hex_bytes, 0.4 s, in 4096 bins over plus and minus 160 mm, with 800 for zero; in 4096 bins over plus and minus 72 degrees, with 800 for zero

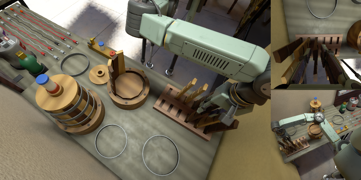R 260 467 152, -8 100 5, -82 -10 56, 30. Base. Camera 652, -1 89 45, 100 1 0

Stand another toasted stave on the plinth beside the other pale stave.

804801805800800800FF8800800800
